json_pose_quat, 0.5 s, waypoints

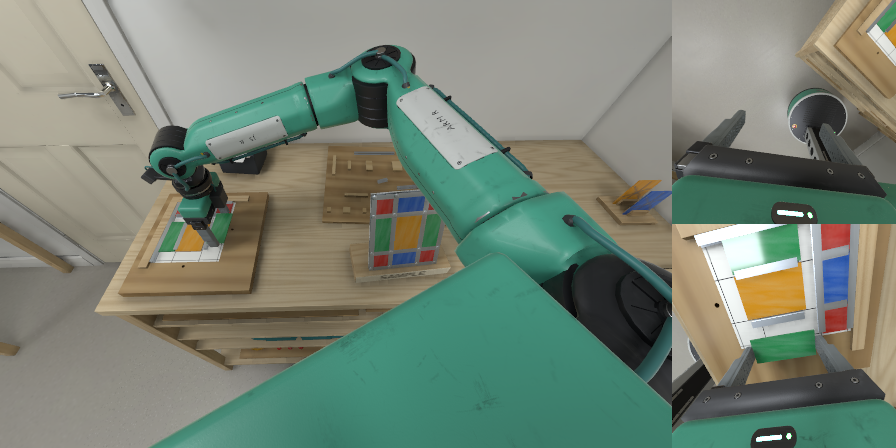R 586 36 61, 0 0 -100, 89 -45 0, 89. L 384 402 274, 0 0 -100, 0 -100 0, 110. Base. Head -28 52. Camera 121 -33 548, 54 -29 -79, -47 -88 0
{"right": {"position": [0.586, 0.036, 0.061], "rotation": [0.001, 0.852, 0.523, 0.000], "gripper": 0.089}, "left": {"position": [0.384, 0.402, 0.274], "rotation": [0.001, 1.000, 0.000, -0.001], "gripper": 0.110}, "base": [0.000, 0.000, 0.000], "head": [-0.489, 0.904]}

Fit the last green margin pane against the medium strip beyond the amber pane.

{"right": {"position": [0.586, 0.045, 0.054], "rotation": [0.001, 0.850, 0.527, 0.001], "gripper": 0.079}, "left": {"rotation": [0.000, 1.000, 0.000, -0.001]}}
